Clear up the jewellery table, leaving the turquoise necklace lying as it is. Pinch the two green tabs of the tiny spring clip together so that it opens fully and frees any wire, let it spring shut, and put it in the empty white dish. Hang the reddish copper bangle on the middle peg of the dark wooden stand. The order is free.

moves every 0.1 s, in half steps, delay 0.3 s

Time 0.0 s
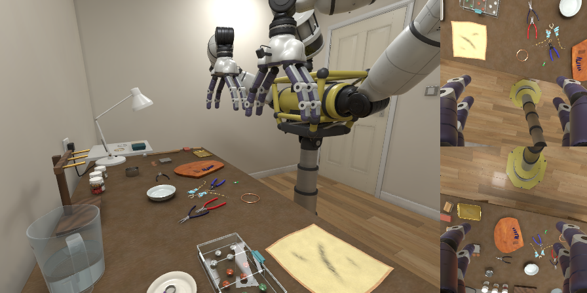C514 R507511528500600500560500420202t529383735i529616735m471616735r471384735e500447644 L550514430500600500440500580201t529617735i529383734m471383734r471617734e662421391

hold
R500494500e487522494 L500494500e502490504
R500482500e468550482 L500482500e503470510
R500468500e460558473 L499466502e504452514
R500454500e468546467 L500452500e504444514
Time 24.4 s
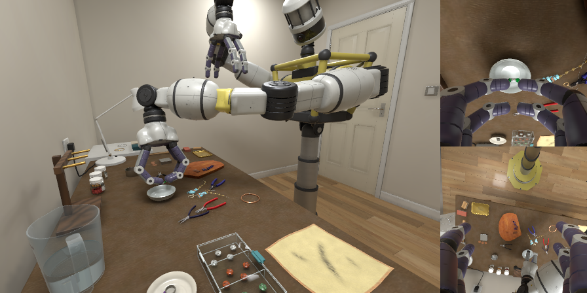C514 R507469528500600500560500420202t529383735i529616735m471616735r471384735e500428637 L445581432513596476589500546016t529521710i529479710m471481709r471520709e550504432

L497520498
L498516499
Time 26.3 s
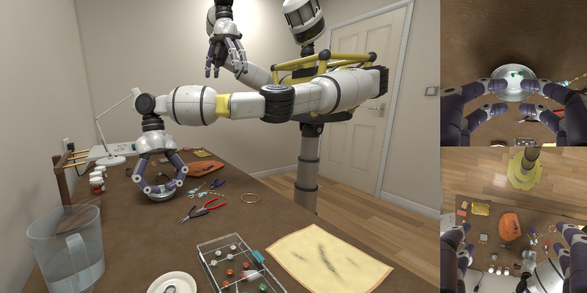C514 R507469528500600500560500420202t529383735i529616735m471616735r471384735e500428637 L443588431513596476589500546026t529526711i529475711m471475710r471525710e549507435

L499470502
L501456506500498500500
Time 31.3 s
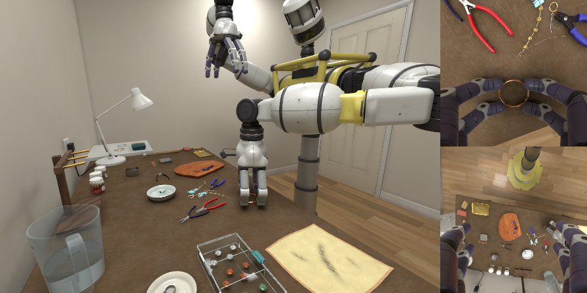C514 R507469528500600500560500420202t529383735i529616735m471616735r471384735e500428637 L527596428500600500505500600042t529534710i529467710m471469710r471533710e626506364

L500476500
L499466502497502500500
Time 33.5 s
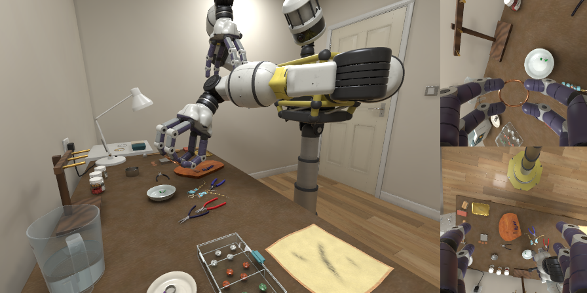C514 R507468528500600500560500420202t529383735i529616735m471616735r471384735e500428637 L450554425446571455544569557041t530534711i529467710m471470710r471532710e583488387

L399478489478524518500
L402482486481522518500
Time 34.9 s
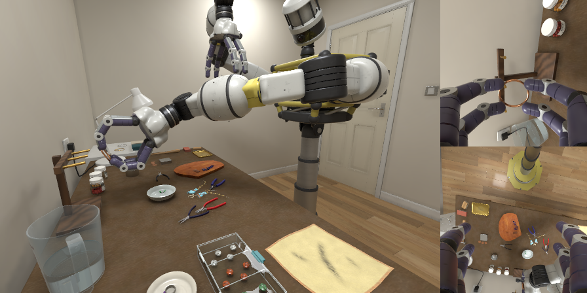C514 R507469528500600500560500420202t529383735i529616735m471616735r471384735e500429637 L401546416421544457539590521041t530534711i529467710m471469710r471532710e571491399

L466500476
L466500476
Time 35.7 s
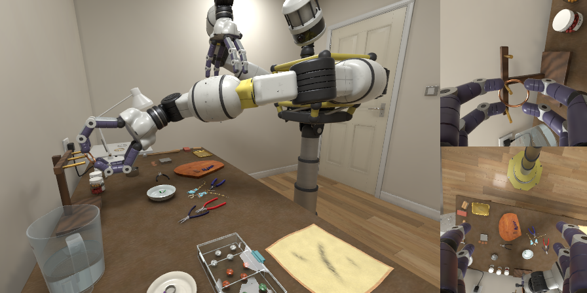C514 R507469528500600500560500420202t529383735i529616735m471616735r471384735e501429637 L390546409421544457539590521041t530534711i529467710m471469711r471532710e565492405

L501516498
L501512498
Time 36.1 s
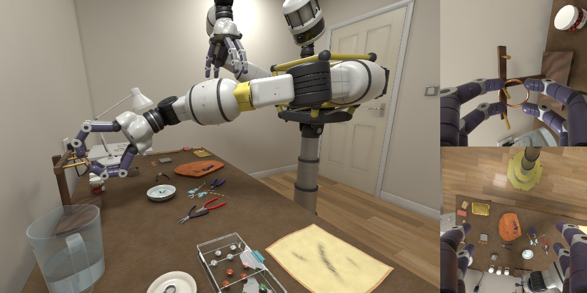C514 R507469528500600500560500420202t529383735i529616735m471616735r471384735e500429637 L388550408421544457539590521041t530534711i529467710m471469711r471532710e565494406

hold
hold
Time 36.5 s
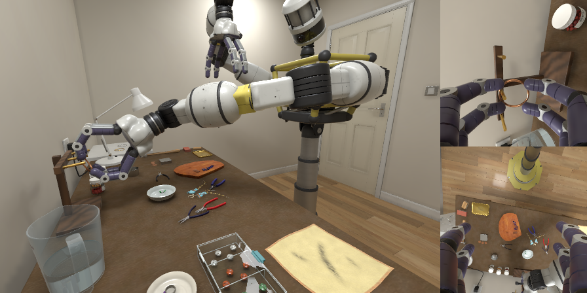C514 R507469528500600500560500420202t529383735i529616735m471616735r471384735e500429637 L388551408421544457539590521041t530534711i529467710m471469711r471532710e565495406

Lt500502500i500498500m500498500r500502500
Lt500504502i500495501m500495500r500505500
Lt500507509i500488515m500486514r500512514
Lt500512516i500493513m500490513r500509515
Lt500508513i500494511m500492512r500507512
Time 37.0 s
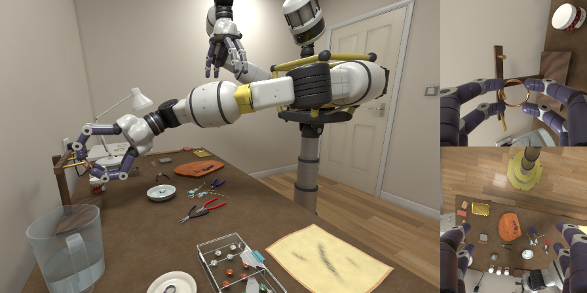C514 R507469528500600500560500420202t529383735i529616735m471616735r471384735e500429637 L388551408421544457539590521042t530535711i529467710m471469711r471533711e565495406

Lt500506508m500498504
Lt500501502r500500501
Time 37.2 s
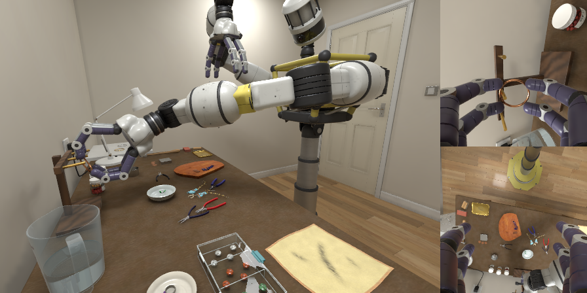C514 R507469528500600500560500420202t529383735i529616735m471616735r471384735e500429637 L388551408421544457539590521056t530541717i529459719m471460719r471541719e565495406

hold
Lt500495496
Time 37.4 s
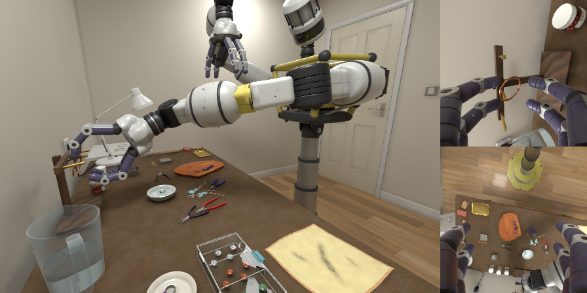C514 R507469528500600500560500420202t529383735i529616735m471616735r471384735e500429637 L388551408421544457539590521064t530547726i529457724m471457724r471544725e565495406

Lt500497498
L506500502
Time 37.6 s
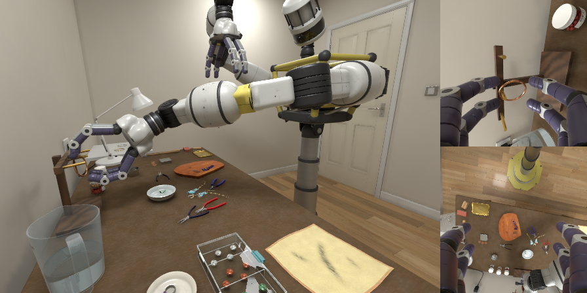C514 R507469528500600500560500420202t529383735i529616735m471616735r471384735e500429637 L388551408421544457539590521066t530548728i529456726m471455726r471545726e565495406

L517498508
L526496513
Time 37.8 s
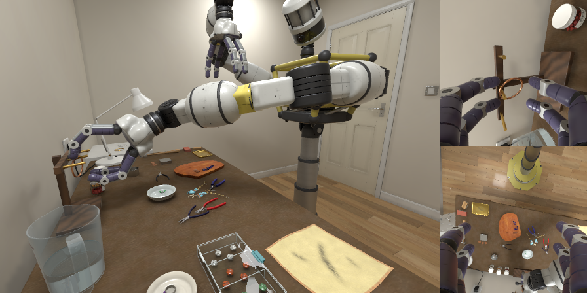C514 R507469528500600500560500420202t529383735i529616735m471616735r471384735e500429637 L388551408421544457539590521063t530545726i529456726m471455726r471544726e565495406

L532494520
L541492525
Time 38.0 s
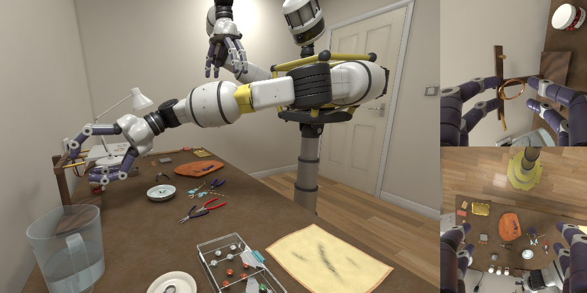C514 R507469528500600500560500420202t529383735i529616735m471616735r471384735e500429637 L389551409421544457539590521063t530545726i529456726m471455726r471544726e566495405

L550488530
L560484534
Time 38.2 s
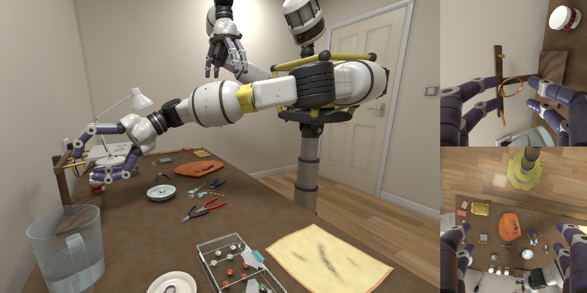C514 R507469528500600500560500420202t529383735i529616735m471616735r471384735e500429637 L393551410421544457538590521063t530545726i529456726m471455726r471544726e568494402

L569480539
L569476539
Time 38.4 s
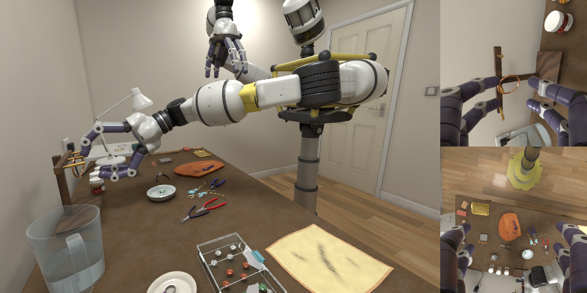C514 R507469528500600500560500420202t529383735i529616735m471616735r471384735e500429637 L396550412421543457538590520063t530545726i529456726m471455726r471544726e569494401

L562474534
L544480525
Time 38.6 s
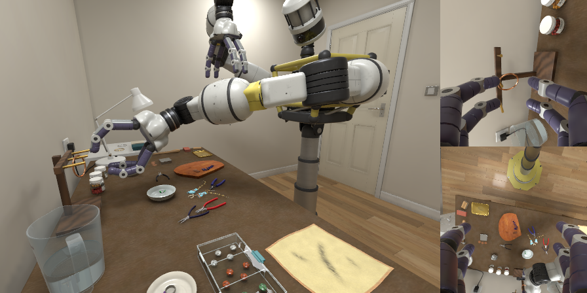C514 R507469528500600500560500420202t529383735i529616735m471616735r471384735e500429637 L405547417421543457538590520063t530545726i529456726m471455726r471544726e574492395

L519492512
hold
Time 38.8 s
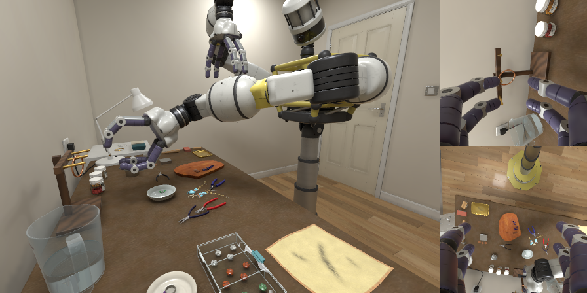C514 R507469528500600500560500420202t529383735i529616735m471616735r471384735e500429637 L411545420420543457538590520063t530545726i529456726m471455726r471544726e576491393

L497502500
hold
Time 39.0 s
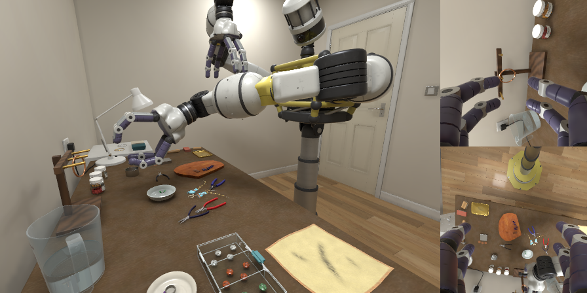C514 R507468528500600500560500420202t529383735i529616735m471616735r471384735e500429637 L417542424420543458538590520063t530545726i529456726m471455726r471544726e578489391

hold
hold
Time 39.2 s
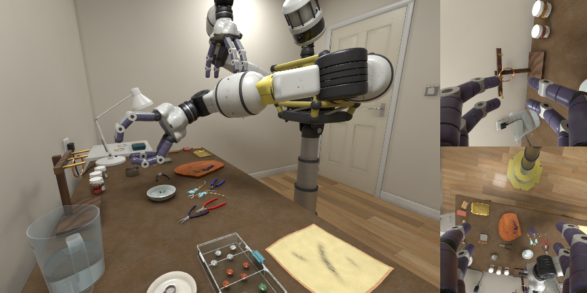C514 R507469528500600500560500420202t529383735i529616735m471616735r471384735e500429637 L417543423421544457538590520063t530545726i529456726m471455726r471544726e578489391

hold
hold
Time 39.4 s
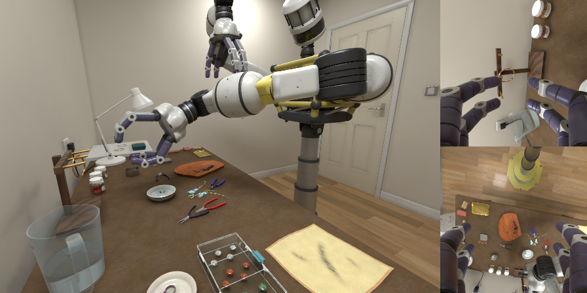C514 R507468528500600500560500420202t529383735i529616735m471616735r471384735e500429637 L417542423421544457539590521063t530545726i529456726m471455726r471544726e578489391

hold
hold
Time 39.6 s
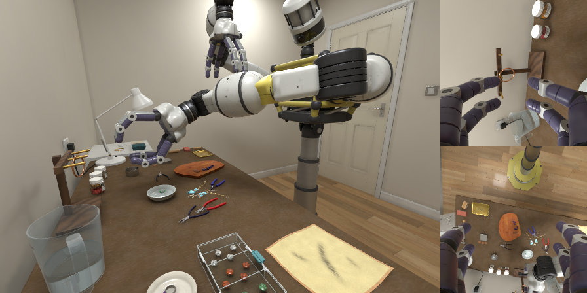C514 R507469528500600500560500420202t529383735i529616735m471616735r471384735e500429637 L417543423421544457539590521063t530545726i529456726m471455726r471544726e578489391

hold
hold
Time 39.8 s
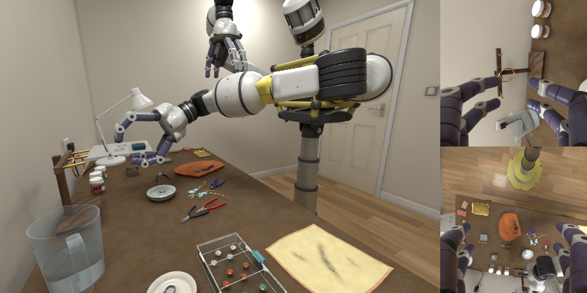C514 R507469528500600500560500420202t529383735i529616735m471616735r471384735e500429637 L417543423421544457539590521063t530545726i529456726m471455726r471544726e578489391

hold
hold
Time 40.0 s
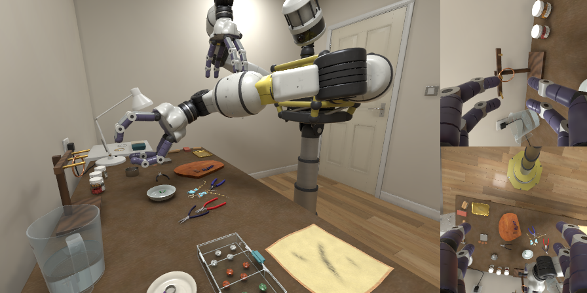C514 R507469528500600500560500420202t529383735i529616735m471616735r471384735e500429637 L417543423421544457539590521063t530545726i529456726m471455726r471544726e578489391

hold
hold
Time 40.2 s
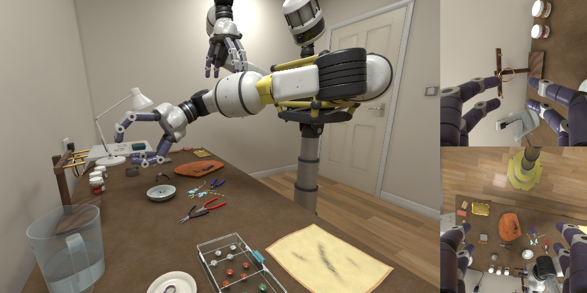C514 R507469528500600500560500420202t529383735i529616735m471616735r471384735e500429637 L417543423421544457539590521063t530545726i529456726m471455726r471544726e578489391

hold
hold
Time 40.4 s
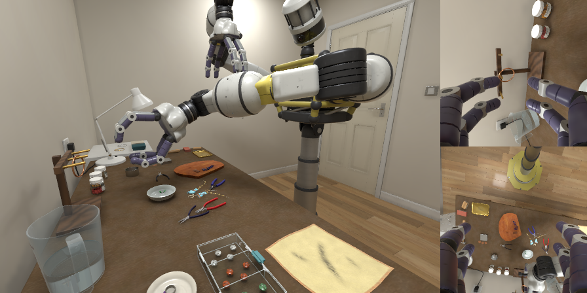C514 R507469528500600500560500420202t529383735i529616735m471616735r471384735e500429637 L417543423421544457539590521063t530545726i529456726m471455726r471544726e578489391

done
